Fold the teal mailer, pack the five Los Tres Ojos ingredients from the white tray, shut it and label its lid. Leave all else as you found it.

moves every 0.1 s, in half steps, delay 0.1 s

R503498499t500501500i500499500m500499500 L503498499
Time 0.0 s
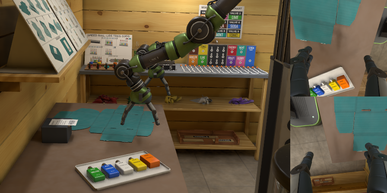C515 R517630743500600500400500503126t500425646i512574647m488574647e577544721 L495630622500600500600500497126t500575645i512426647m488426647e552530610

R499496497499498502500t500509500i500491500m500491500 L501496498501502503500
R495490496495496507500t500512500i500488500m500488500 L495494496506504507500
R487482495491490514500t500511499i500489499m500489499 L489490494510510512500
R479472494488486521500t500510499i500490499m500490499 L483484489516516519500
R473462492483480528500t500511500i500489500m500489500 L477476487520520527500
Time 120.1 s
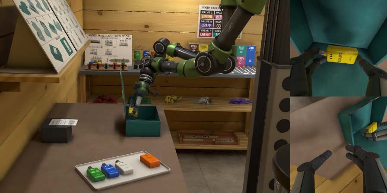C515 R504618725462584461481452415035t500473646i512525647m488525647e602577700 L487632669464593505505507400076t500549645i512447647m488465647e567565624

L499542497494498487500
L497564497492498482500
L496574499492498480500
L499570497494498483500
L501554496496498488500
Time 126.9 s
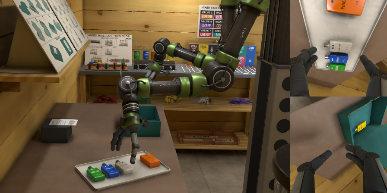C515 R504618725462584461481452415035t500473646i512525647m488525647e602577700 L481639556481598488552500415108t500564645i512438647m488438647e568571588

L499564502
L500546500501502503500
L502526501
hold
hold
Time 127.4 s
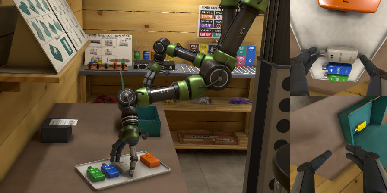C515 R504618724462584461481452415035t500473646i512525647m488525647e602577700 L480649556481597489550500414108t500564645i512438647m488438647e565570587

hold
hold
Lt500495500i500505500m500505500
hold
Lt500495500i500506500m500505500
Lt500495500i500506500m500505500
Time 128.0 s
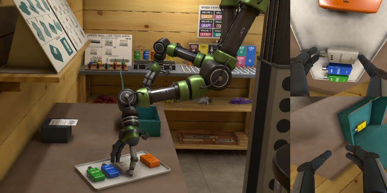C515 R504618725462584461481452415035t500473646i512525647m488525647e602577700 L480649556480597489550501414101t500559645i512439646m488442647e565570587

Lt500495500i500507501m500505500
Lt500495500i500507501m500505500
Lt500495500i500507501m500505500
Lt500495500m500505500
Lt500495500i500506500m500505500
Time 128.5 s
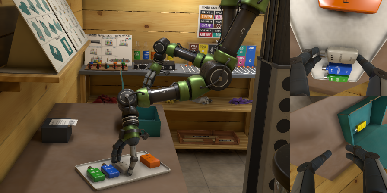C515 R504618725462584461481452415035t500473646i512525647m488525647e602577700 L481649556480597489550501414089t500553645i512444646m488449646e565570587

Lt500501500i500506500m500501500
Lt500502500i500501500m500498500
Lt500494500i500505501m500504500
L503500499498500499500t500487500i500509501m500509500
Lt500484499i500513501m500512500
L502496501i500514501
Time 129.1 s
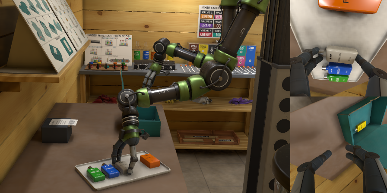C515 R504618725462584461481452415035t500473646i512525647m488525647e602577700 L481649556480597489550501414081t500548645i512445646m488455646e565570587

L502486501t500486499i500519501m500508500
L502468507t500486499i500520500m500507499
L506448519
L512438541500502500500
L522438568500504500500
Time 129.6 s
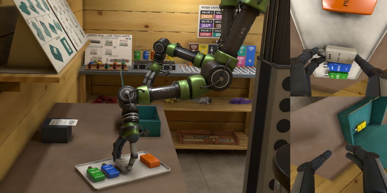C515 R504618724462584461481452414035t500473646i512525647m488525647e602577700 L481645557481597489551500414076t500546645i512445646m488461646e567571588

L532446591501510503500
L536456609502516507500
L540466617503524510500
L540472622505528510500
L542476622505532510500
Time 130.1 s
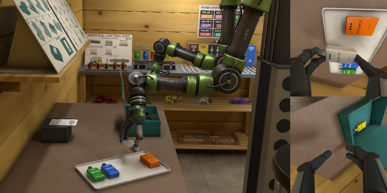C515 R504618725462584461481452415035t500473646i512525647m488525647e602577700 L486635576477597491543502410076t500546645i512445646m488461646e578575593

L542476622505534510500
L543476620504534512500
L541476620504534512500
L540478622504532512500
L537478623505530510500
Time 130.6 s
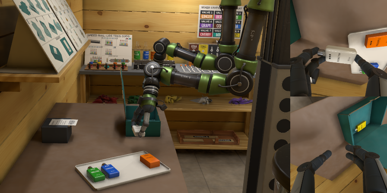C515 R504618725462584461481452415035t500473646i512525647m488525647e602577700 L494629602468595499520506402076t500546645i512445646m488461646e592577594

L530482624505526510500
L523486626505518508500
L512492628505510508500
L505496630504504508500
L500500630504500508500
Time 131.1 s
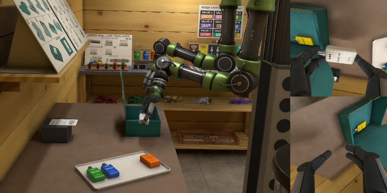C515 R504618725462584461481452415035t500473646i512525647m488525647e602577700 L500626629461592507503509400076t500546645i512445646m488461646e594577596

L498500632504498508500
L499502630504496506500
L499502628502496505500
L500508615500498500500
L497518593498500493500
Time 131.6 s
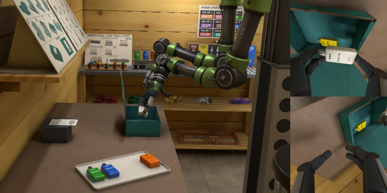C515 R504618725462584461481452415035t500473646i512525647m488525647e602577700 L499627656456590508504511401076t500546645i512445646m488461646e584574608

L498524563496500488500
L500526534495500485500
L502520511496502488500
hold
hold
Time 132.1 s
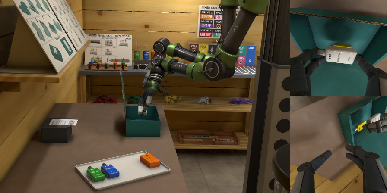C515 R504618725462584461481452415035t500473646i512525647m488525647e602577700 L498631670463593505505507400076t500546645i512445646m488461646e575569620

hold
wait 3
L501500498
hold
L501500496
hold
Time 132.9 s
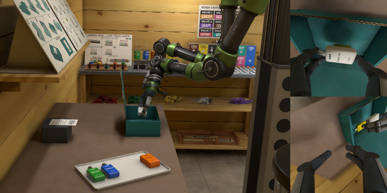C515 R504618725462584461481452415035t500473646i512525647m488525647e602577700 L498632670464593505505507400076t500546645i512445646m488461646e575569620

hold
L500520494496498492500
L500544489494496487500
L499572485492496480500
L501584485491496478500
L503574486494496483500
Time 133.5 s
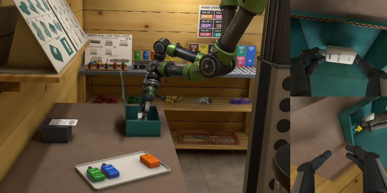C515 R504618725462584461481452415035t500473646i512525647m488525647e602577700 L498641668471596501507503400076t500546645i512445646m488461646e571567623

L503550491
L504526495
L503510497501500498500
hold
hold
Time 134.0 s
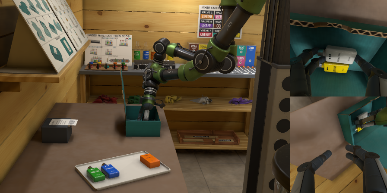C515 R504618725462584461481452415035t500473646i512525647m488525647e602577700 L498650667477597499509501400076t500546645i512445646m488461646e566563627

hold
Lt500489500i500514501m500504500
Lt500496500i500505500m500501500
Lt500501500i500499500m500499500
Lt500502500i500498500m500498500
Lt500503500i500497500m500497500
Lt500504500i500496500m500495500
Lt500512500i500488500m500481500
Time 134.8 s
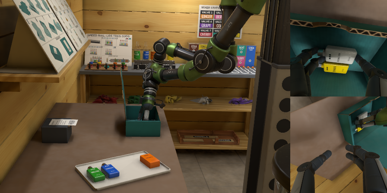C515 R504618725462584461481452415035t500473646i512525647m488525647e602577700 L498650667478597499509501400081t500549645i512443646m488459646e566563627

Lt500513500i500484500m500480500
hold
Li500499501
L503496499i500507501
L503484499499500502500i500509501
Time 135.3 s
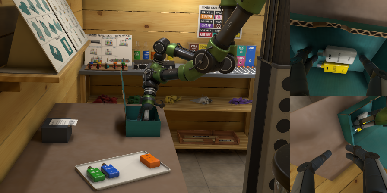C515 R504618725462584461481452415035t500473646i512525647m488525647e602577700 L498650667478597499508501400112t500562645i512427646m488439647e566563627

L503468499501500503500i500508500
L503446499503500510500
L503430497507500515500
L504420495512498526500
L507420488514498531500
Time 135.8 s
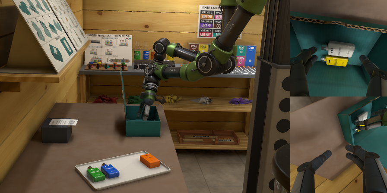C515 R504618725462584461481452415035t500473646i512525647m488525647e602577700 L498642667473596500508503400107t500563645i512438647m488438647e570566624

L507430470512498530500
L506444449511500523500
L505462419506502513500
L503478394502504505500
L504488380499506497500
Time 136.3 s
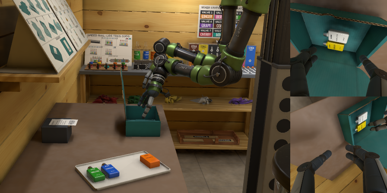C515 R504618725462584461481451415035t500473646i512525647m488525647e602577700 L499629660457590508507512401107t500563645i512438647m488438647e582573611

L506492374498506495500
L507492372496506494500
L505494372496506494500
L501496372496502494500
L494498374496498494500
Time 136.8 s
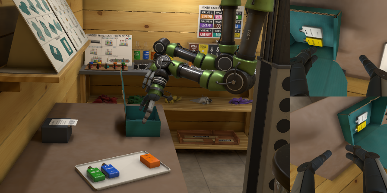C515 R504618725462584461481452415035t500473646i512525647m488525647e602577700 L500627634460591509503511401107t500563645i512438647m488438647e592577597

L480502377496492494500
L467506381496486494500
L459510382496480492500
L453512384496476492500
L452512384496474492500
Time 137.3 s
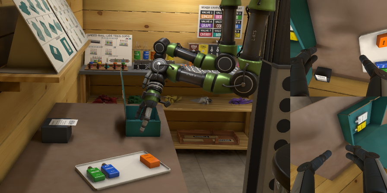C515 R504618725462584461481452415035t500473646i512525647m488525647e602577700 L495628608465594505509509401107t500563645i512438647m488438647e595577594

L452512384496474492500
L452512384496476492500
L451512386496476492500
L451512386496476492500
L451512386496474492500
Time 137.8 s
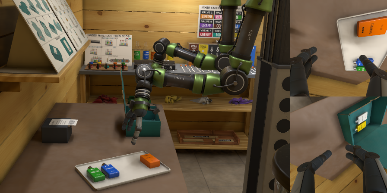C515 R504618725462584461481452415035t500473646i512525647m488525647e602577700 L485631583471596498527506404107t500563645i512438647m488438647e583575593

L452512384496474492500
L452510384496476492500
L455510387496476492500
L456510394496478494500
L466508415498482495500
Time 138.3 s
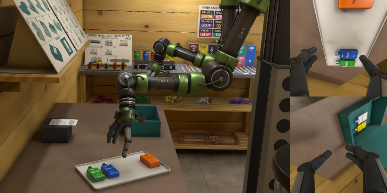C515 R504618725462584461481452415035t500473646i512525647m488525647e602577700 L475634559478597492544503410107t500563645i512438647m488438647e565570588

L476504440497486497500
L487500465
hold
hold
hold
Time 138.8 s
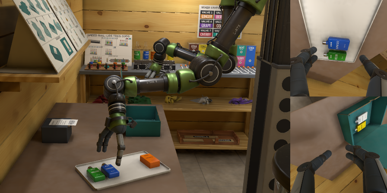C515 R504618724462584461481452414035t500473646i512525647m488525647e602577700 L469635546481597488553500415107t500563645i512438647m488438647e555565583

hold
hold
hold
L503498503
hold
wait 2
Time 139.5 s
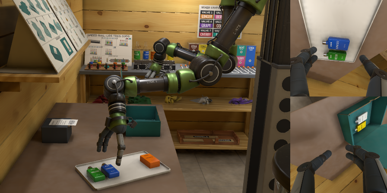C515 R504618724462584461481452415035t500473646i512525647m488525647e602577700 L469635547481597488553500415107t500563645i512438647m488438647e555565583

hold
L499518504500502500500
L497540509500504500500
L496562511
L496570511500504500500
L499562508
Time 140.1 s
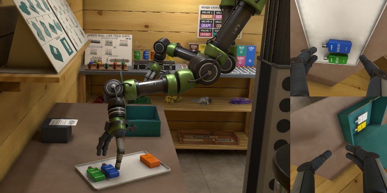C515 R504618724462584461481452415035t500473646i512525647m488525647e602577700 L469640548481597488551500414107t500563645i512438647m488438647e553564584

L502546505
L501524503
L502510501
hold
L504504500500500500500
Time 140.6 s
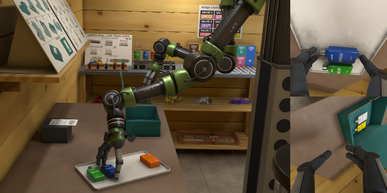C515 R504618724462584461481452415035t500473646i512525647m488525647e602577700 L468649549481597489550500414107t500563645i512438647m488438647e549561583

hold
hold
Li500501500
Lt500495500i500506500m500505500
hold
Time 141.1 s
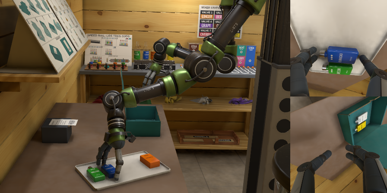C515 R504618725462584461481452415035t500473646i512525647m488525647e602577700 L468649549480597490550501414107t500563645i512438646m488438647e549562583

Lt500495500i500507501m500505500
Lt500495500i500508501m500505500
Lt500494500m500505500
Lt500494500i500508501m500505500
Lt500494500i500508501m500506500
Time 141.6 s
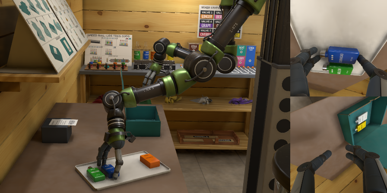C515 R504618725462584461481452415035t500473646i512525647m488525647e602577700 L468650549480597489550501414093t500554645i512440646m488446646e549562583

Lt500494500i500508501m500506500
Lt500494500i500508501m500506500
Lt500495500i500508501m500506500
Lt500495500i500508501m500505500
Lt500500501i500503501m500505500
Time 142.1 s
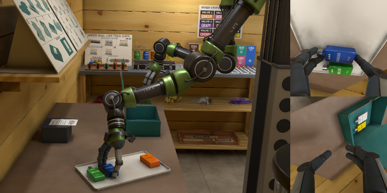C515 R504618725462584461481452415035t500473646i512525647m488525647e602577700 L468649549480597489550501414081t500546645i512442645m488455646e549562583

Lt500501500m500505500
Lm500505500
Lm500505500
Lt500499500m500501500
Lt500493500i500508502m500503500
Lt500488500i500512502m500507500
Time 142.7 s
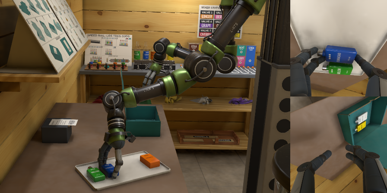C515 R504618725462584461481452415035t500473646i512525647m488525647e602577700 L468649549480597489550501414079t500548645i512441646m488460646e549562583

Lt500485499i500515502m500510499
Lt500487499m500511499
L504496500t500487498i500516501m500513498
L504486500
L507468505t500487499
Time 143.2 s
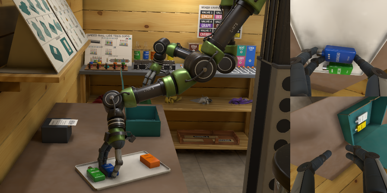C515 R504618725462584461481452415035t500473646i512525647m488525647e602577700 L468649549480597489550501414076t500544645i512443646m488460646e549562583

L513448518m500512499
L526438540
L542438565499504502500
L555448587501508503500
L565460601502514505500
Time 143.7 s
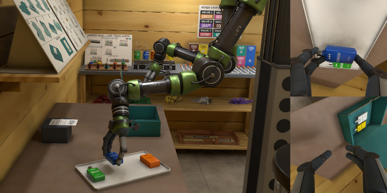C515 R504618724462584461481452414035t500473646i512525647m488525647e602577700 L473639556480597489549500413076t500545645i512444646m488461646e558567586

L570468609502520507500
L573476613504524508500
L573478613503526510500
L574480611505526510500
L574480611505528510500
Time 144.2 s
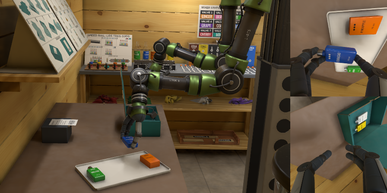C515 R504618725462584461481452415035t500473646i512525647m488525647e602577700 L487633579473596494536504407076t500545645i512444646m488461647e579575593

L573480613504528508500
L573480613504528508500
L573482613504528508500
L571482612505528510500
L569482613505526510500
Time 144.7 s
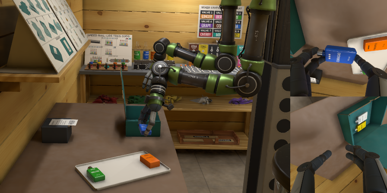C515 R504618725462584461481452415035t500473646i512525647m488525647e602577700 L502629604467594501516507402076t500545645i512444646m488461647e598577592

L560484614505522510500
L547488620504516508500i500513501m500511499
L528494626504510508500
L513498631504504506500
L503500636504500506500
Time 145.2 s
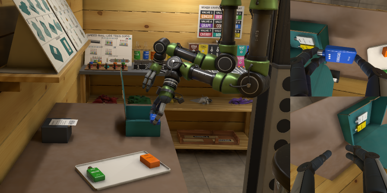C515 R504618725462584461481452414035t500473646i512525647m488525647e601577700 L511626629461592508503509400076t500545645i512444646m488461647e603577590

L498502636504498506500
L498502636504496506500
L498502632502496505500
L498506619
L499516596498498495500
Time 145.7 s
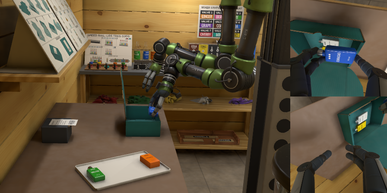C515 R504618725462584461481452415035t500473646i512525647m488525647e602577700 L510627657456590508504511401076t500545645i512444646m488461647e591576602

L499524566496500488500
L499526536495502485500
L501520513496502488500
L501512503
L503504499500500496500
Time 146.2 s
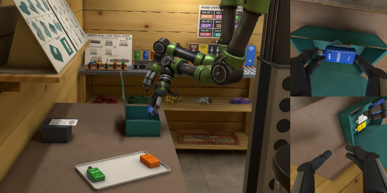C515 R504618725462584461481452415035t500473646i512525647m488525647e602577700 L510632669463593505505507400076t500545645i512444646m488461647e583573615

hold
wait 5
L501498496
hold
hold
hold
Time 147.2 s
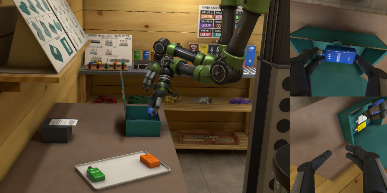C515 R504618725462584461481452415035t500473646i512525647m488525647e602577700 L510632668464593505505507400076t500545645i512444646m488461647e582572615

L501520496498500495500
L500544496494498487500
L496572494492496480500
L495586496491496478500
L497576497494498481500
L501552496
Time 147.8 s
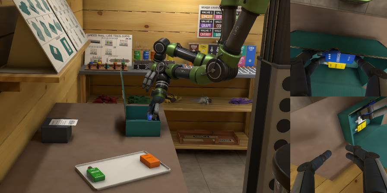C515 R504618725462584461481452415035t500473646i512525647m488525647e602577700 L509643668473596501507503400076t500545645i512444646m488461647e577570620

L501526496500500496500
L503510497
hold
hold
hold
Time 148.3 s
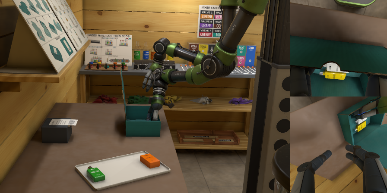C515 R504618725462584461481452415035t500473646i512525647m488525647e602577700 L509650668478598499508501400076t500545645i512444646m488461647e574568623

Lt500489500i500509501m500508499
Lt500496500i500503500m500503500
Lt500501500i500499500m500499500
Lt500502500i500498500m500498500
Lt500503500i500497500m500497500
Lt500504500i500495500m500496500
Lt500513500i500487500m500482500
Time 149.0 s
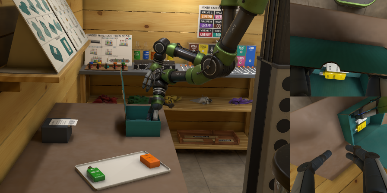C515 R504618725462584461481452415035t500473646i512525647m488525647e602577700 L509650668478598500507501400081t500549645i512442646m488459647e574568623

Li500486500m500483500
Lt500508500i500489500
Li500495500
L503496499
L503484499i500501500m500499500
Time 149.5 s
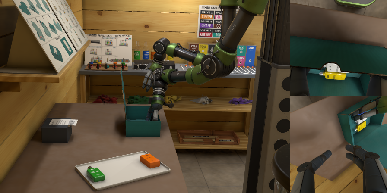C515 R504618725462584461481452415035t500473646i512525647m488525647e602577700 L509650668478598499507501400110t500561646i512425646m488442647e573568623

L503468499501500503500i500502500
L503444497505500510500i500504501
L504426495508498518500i500506501
L505416493511498528500i500507500
L506418485513498533500i500508500
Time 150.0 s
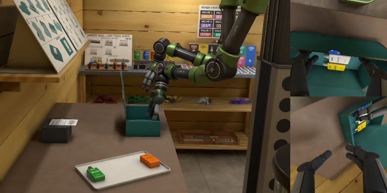C515 R504618725462584461481451415035t500473646i512525647m488525647e602577700 L509640668472596502508504400108t500561646i512431647m488441647e577570619

L505430463513500528500i500507500
L503446439511502521500i500506500
L505466408
L504480386501504503500
L505488372497506497500
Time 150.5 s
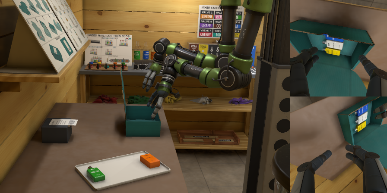C515 R504618725462584461481451415035t500473646i512525647m488525647e602577700 L510628657457590509506513401103t500561646i512440647m488441647e588575606

L505492365496506494500
L506492364496506494500
L505494365496504494500
L503498367496498494500
L500504368496488492500
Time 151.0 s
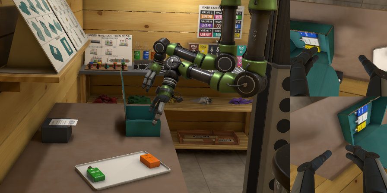C515 R504618725462584461481452415035t500473646i512525647m488525647e602577700 L511627629462592509502511401103t500561646i512441647m488441647e600577591

L494510368495478492500
L491516371495470490500
L486520371493466489500
L486520371494464487500
L485520368494464487500
